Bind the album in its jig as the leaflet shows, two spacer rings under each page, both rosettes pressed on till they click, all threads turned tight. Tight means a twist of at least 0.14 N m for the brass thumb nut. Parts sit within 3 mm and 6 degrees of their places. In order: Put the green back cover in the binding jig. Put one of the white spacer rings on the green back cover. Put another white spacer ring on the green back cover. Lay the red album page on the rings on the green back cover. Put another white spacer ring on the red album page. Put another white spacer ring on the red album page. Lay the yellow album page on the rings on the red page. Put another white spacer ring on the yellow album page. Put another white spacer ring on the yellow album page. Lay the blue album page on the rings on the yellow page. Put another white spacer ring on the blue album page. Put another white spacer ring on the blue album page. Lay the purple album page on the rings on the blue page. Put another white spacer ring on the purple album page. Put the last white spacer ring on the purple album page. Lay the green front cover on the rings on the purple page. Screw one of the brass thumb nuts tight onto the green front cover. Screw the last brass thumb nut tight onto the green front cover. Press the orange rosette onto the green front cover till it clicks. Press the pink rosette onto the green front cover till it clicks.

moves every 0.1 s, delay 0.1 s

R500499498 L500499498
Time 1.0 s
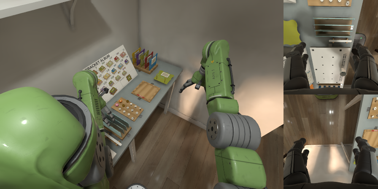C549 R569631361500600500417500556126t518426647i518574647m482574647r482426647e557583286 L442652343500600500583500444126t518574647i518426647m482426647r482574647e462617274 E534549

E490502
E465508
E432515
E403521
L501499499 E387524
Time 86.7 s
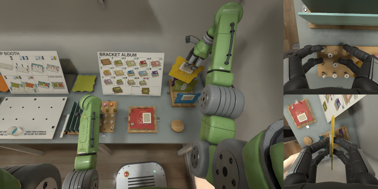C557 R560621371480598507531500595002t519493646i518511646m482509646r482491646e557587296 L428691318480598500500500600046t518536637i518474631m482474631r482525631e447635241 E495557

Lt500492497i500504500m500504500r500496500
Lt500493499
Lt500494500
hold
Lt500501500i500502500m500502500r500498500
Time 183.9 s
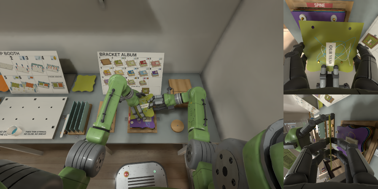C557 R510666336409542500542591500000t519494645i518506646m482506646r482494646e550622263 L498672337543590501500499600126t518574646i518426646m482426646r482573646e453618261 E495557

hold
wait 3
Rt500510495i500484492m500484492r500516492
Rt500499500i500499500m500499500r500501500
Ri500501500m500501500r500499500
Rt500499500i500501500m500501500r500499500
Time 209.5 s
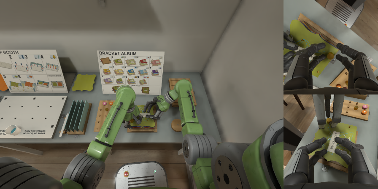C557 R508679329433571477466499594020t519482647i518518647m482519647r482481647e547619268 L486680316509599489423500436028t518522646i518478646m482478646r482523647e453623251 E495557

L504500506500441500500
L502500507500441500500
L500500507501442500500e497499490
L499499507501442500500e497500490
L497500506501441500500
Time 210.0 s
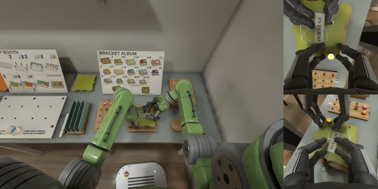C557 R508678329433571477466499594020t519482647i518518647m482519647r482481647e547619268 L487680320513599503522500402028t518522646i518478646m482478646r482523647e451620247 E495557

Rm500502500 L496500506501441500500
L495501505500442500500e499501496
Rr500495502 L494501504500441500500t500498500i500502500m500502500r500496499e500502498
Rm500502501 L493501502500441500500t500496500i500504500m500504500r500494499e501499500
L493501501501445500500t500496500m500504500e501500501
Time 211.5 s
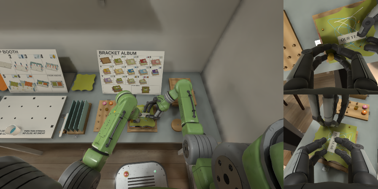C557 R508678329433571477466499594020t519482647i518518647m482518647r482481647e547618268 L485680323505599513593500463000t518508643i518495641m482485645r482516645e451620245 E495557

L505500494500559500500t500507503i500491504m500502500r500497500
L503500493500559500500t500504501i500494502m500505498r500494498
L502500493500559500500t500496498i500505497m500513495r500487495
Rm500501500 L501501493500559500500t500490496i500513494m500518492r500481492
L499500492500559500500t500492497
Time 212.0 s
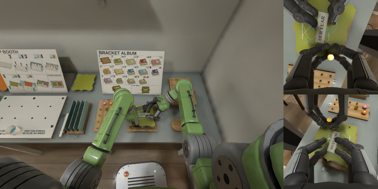C557 R508678329433571477466499594020t519482647i518518647m482518647r482481647e547618268 L487680320514599501508500400003t518511643i518492643m482484646r482516646e451623247 E495557

Rr500497502 L497500493499559500500i500506498
Rm500500501 L496500494499559500500t500502501i500497501m500510496r500490496
L494500494500559500500t500507503i500490504m500502500r500497500
L493500495500559500500r500497499
L493500497500559500500t500501500i500499500m500509497r500491497
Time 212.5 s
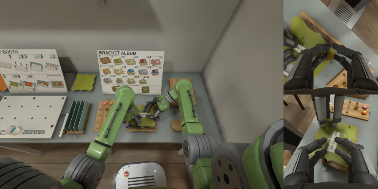C557 R508678329433571477466499594020t519482647i518518647m482518647r482481647e547618268 L485680316507599489414500448006t518512645i518490644m482483646r482516646e452624251 E495557

L493500498499559500500t500492496i500511495m500517493r500484493
L493500500499558501500t500491496i500513494m500519492r500482492
Rm500500499r500497501 L493500502500558501500i500509496
L493500503500559500500t500499500i500502499m500515494r500486494
Rr500498501 L493500504500559500500t500506503i500492504m500505499r500496499
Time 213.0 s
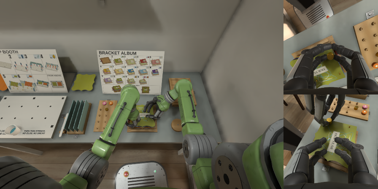C557 R508678329433571476466499594020t519482647i518518647m482518647r482481647e547618268 L481680316492599488415500553000t518508643i518495641m482484646r482515645e454627254 E495557

L494500505500559500500t500507503i500491504m500503499r500498499
R500505497 L496500506500559500500t500504501i500494502m500506498r500496498
L498500507500559500500t500495498i500506497m500514495r500488495
Rm500499501 L500500507500558500500t500490496i500513494m500519492r500482493
L501500507501558500500t500493497i500510496m500517493r500484494
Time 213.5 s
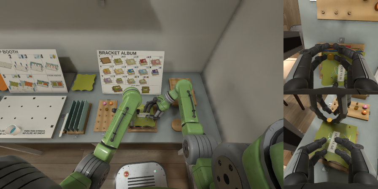C557 R508678329433571476466499594020t519482647i518518647m482519646r482482647e547618268 L479680320486599501510501599002t518510644i518492643m482484646r482516645e454634252 E495557

L503500507501559500500t500503501i500498501m500509497r500492497
L503500505501548500500t500511503i500487504m500498500r500502500
Rm500499500 L501500502500525500500t500514503i500483505m500494501r500507501
L500500501m500493501r500507501
Lt500505501r500506501e500507501
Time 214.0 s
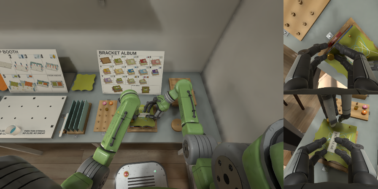C557 R508678329433571477466499594020t519482647i518518647m482518647r482481647e547618268 L480680322491599511577500564021t518520646i518482646m482481646r482519646e453640250 E495557

Rr500498501 Lm500498500r500505501
Lr500505501
hold
Rr500499501 L500500498500493500500
L498499496500471500500
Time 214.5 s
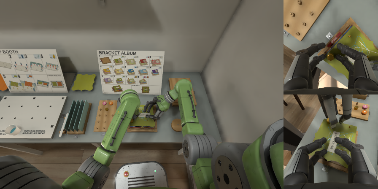C557 R508678329433571477466499594020t519482647i518518647m482518647r482481647e547618268 L480680323491599510576500565028t518523646i518478647m482477646r482523646e453640250 E495557

L496498494500450501500r500503501e503493505
L497498493500442501500r500500501e504492508
L499498493500441500500r500498500
L500500493500441500500
L501500492500441500500r500498499
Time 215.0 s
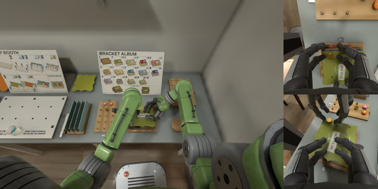C557 R508679329433571477466499594020t519482647i518518647m482518647r482481647e547619268 L479681319486599499491500600028t518523646i518478647m482477646r482524647e454638252 E495557

L503499493500441500500
L505500494500441500500
Rr500500501 L506500495500441500500
L507500496500441500500
L507500498500442500500
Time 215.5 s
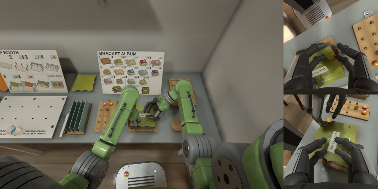C557 R508679329433571477466499594020t519482647i518518647m482518647r482481647e547619268 L482681315496599487403500526028t518523646i518478647m482477646r482522646e454627253 E495557

L507500500500442500500
L507500501500441500500
Rm500499499 L507500503500441499500
L506499505500441499500
L505499505500442500500
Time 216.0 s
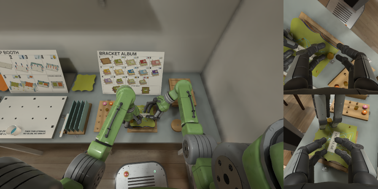C557 R508679329433571476466499594020t519482647i518518647m482518646r482482647e547619268 L486681316509599489426500433028t518523646i518478647m482477646r482522646e453624252 E495557

Rm500499500 L503500506501442500500
L502500507501441500500
L500500508500441500500e497500491
L499500507500441500500e498502492
L497500506500442500500
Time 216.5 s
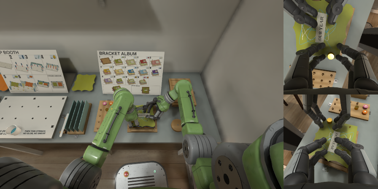C557 R508679329433571476466500594020t519482647i518518647m482518646r482483646e547619269 L487680320513599503527500404028t518523646i518478647m482477646r482522646e451621247 E495557

Rm500500501 L496500506501442500500
Rr500498502 L494501505501442500500
L493501504500441500500t500496500i500504500m500503500r500497500e500498498
L493502501500441500500t500495500i500505500m500504500r500496500e501501501
Rr500498501 L494502500500449500500t500495500i500505500m500504500r500496500e502501502
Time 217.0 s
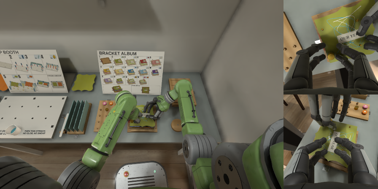C557 R508678329433571476466499594020t519482647i518518647m482517647r482483647e547618269 L484681323503599513598500481024t518520646i518480647m482479646r482521646e450619245 E495557

Rm500501500 L496501500500471500500t500495500i500505500m500504500r500496500
Rr500497501 Lm500504500r500496500
L500500500500499501500t500499500i500501500m500501500r500499500
Lt500497499i500506498m500506498r500494498
Rm500501501 Lt500492497i500513495m500513495r500487495
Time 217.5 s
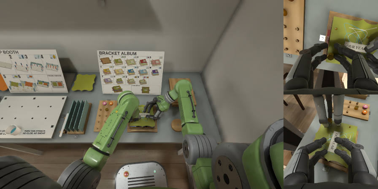C557 R508679329433571476466499594020t519482647i518518647m482518646r482483646e547619268 L482681323497599514598500518013t518515646i518485647m482483647r482518646e451619245 E495557

Lt500489495i500518492m500519492r500481492
Li500512494m500517493r500483493
Rm500502501r500497502 L501500500500511500500t500506503i500490504m500502501r500498501
L504500500500534500500
L506500499500552500500r500497501
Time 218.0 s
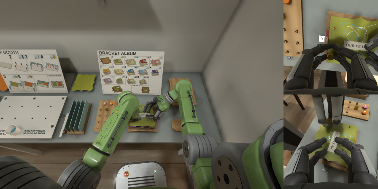C557 R508679329433571477466499594020t519482647i518518647m482517646r482482646e547619268 L483681324499599514600500504003t518511645i518492644m482484647r482517646e451619245 E495557

Rr500496502 L507501497500558500500r500496500
L506502496500559500500m500504499r500495500
Rm500503501 L505502494500560500500r500495499
L503502493500560500500m500505499r500494499
Re500501499 L501502492499560500500e502507507
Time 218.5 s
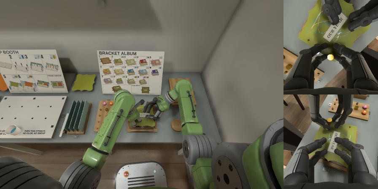C557 R508679329433571477466499594020t519482647i518518647m482518646r482483646e547619268 L487680321512599508550501414012t518514647i518486647m482483648r482517648e450622245 E495557

Re500500499 L500502492499559500500m500506498e503507509
Rr500495502 L499502493500559500500r500493498
L497502493500559500500m500507498
L495502493499559500500
Rm500503501 L494502494499560500500m500507497r500492497
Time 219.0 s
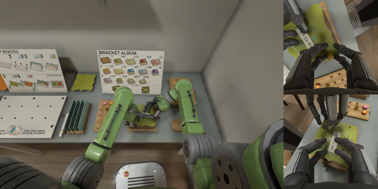C557 R508678329433571477466499594020t519482647i518518647m482518646r482483646e547617269 L487680317512599493446501416012t518514647i518486647m482484648r482516648e452624249 E495557

Rr500494502 L493502496499560500500m500508497
L492501497499559500500
L492501498499559500500r500491497
L492501500500560500500m500509497
Rr500494502 L492501502500560501500
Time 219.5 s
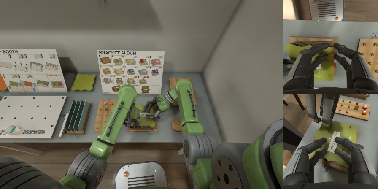C557 R508678329433571477466499594020t519482647i518518647m482518646r482483646e547617268 L483680315499599486401501511012t518514647i518486647m482484647r482516647e454626253 E495557

L493501503500559501500
Rm500504501 L494501505500559501500m500510497r500490496
Rr500493502 L496501507500559500500
L499501508500559500500m500510497r500487495
L504501509500559499500r500487495
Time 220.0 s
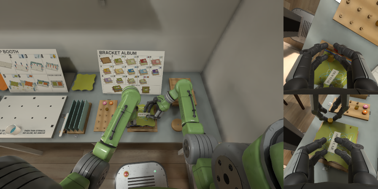C557 R508678329434571477466499594020t519482647i518518647m482518646r482482646e547617269 L478680318486599495466500594012t518514647i518486647m482486646r482517648e455632253 E495557

Rm500503502 L509500509499560499500m500507498r500487495
Re500506498 L514500508499561498500t500505500i500495500m500498500r500494496e501506499
L518500506499561497500t500508500i500492500m500488502r500500497
Rr500497502 L512500502500549498500m500488501r500504499
Rr500498502 L506500499501525499500m500491500r500503499
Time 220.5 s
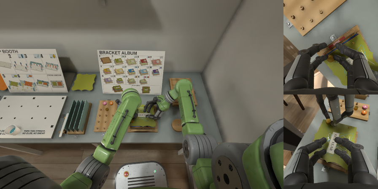C557 R508678328433571476466499594020t519482647i518518647m482518647r482479647e547618268 L480680322489599509567501574023t518520647i518480647m482483646r482516645e454637250 E495557

Rm500504501 L501499499501507500500m500495500r500502500
Rr500497502 L500500500m500498500r500503500
Rr500497502 Lm500500501r500503501
Rm500501500 L500500500500495499500
L498498498500473500500m500501500r500502502
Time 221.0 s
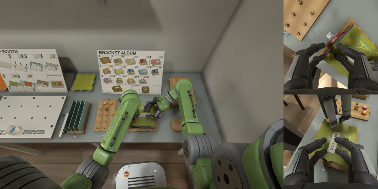C557 R508678329433571477466499594020t519482647i518518647m482520647r482481647e547618268 L480680322491599511576500565028t518522647i518478647m482477647r482520645e453638249 E495557

L496497495500452500500
Rr500498501 L497498493500443500500
Rm500500501 L498499493500441500500
Rm500499500 L500500493500441500500
L501500493500441500500
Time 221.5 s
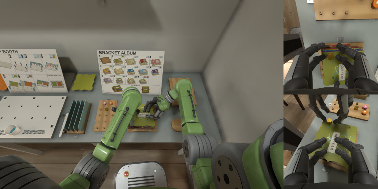C557 R508678329433571476466499594020t519482647i518518647m482520647r482481647e547618268 L479679319486599499494500600028t518522647i518478647m482478646r482522647e454633251 E495557

Rr500499501 L503500493500441500500
L504500493500441500500
Rm500499500 L506500495500441500500
Rr500500501 L507500497500441500500
L507500498500441499500e498492500
